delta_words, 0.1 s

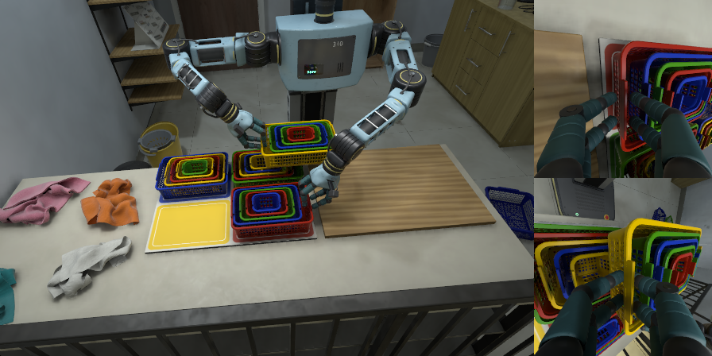R -51 638 831, 61 79 4, 79 -61 5, 0, tips 19 -4 130, 19 8 131, -19 8 131, -19 -5 129. L 93 733 653, -42 90 -4, -90 -43 -6, 16, tips 19 16 131, 19 -16 131, -19 -16 131, -19 16 131. Base. Camera 806, -4 70 72, 100 5 0

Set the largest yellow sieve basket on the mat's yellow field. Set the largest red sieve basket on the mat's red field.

R up 1 tipright 1t500517491i500464471m500464472r500524486 L right 6 up 30 tipaway 0 close 1t500498500i500502500m500502500r500498500 B500500500
